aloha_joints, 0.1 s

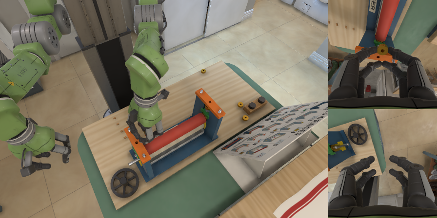R joints 20 -1 94 18 123 144 -156, 517 -357 263, 0 0 -100, -20 -98 0, 33, tips 18 -25 147, 18 24 146, -18 24 147, -18 -24 146. L joints -28 24 55 33 143 127 1, 580 -106 246, 9 -20 -98, 96 28 4, 20, tips 18 18 146, 18 -18 146, -18 -8 143, -18 7 143. Torso joints 838. Base. Camera 851 -181 800, -48 26 -83, 51 86 -3
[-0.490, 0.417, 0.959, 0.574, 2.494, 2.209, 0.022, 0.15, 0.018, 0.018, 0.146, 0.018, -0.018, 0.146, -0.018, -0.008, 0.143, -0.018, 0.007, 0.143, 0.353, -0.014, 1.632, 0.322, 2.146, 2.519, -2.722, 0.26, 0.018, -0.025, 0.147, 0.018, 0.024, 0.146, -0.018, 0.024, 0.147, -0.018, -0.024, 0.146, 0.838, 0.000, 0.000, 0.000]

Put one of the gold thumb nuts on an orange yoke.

[-0.509, 0.745, 0.686, 0.431, 2.537, 2.109, 0.167, 0.04, 0.019, 0.010, 0.144, 0.018, -0.007, 0.143, -0.018, -0.008, 0.142, -0.018, 0.006, 0.143, 0.353, -0.015, 1.635, 0.321, 2.145, 2.522, -2.724, 0.26, 0.018, -0.024, 0.147, 0.018, 0.024, 0.147, -0.018, 0.025, 0.147, -0.018, -0.024, 0.147, 0.838, 0.000, 0.000, 0.000]
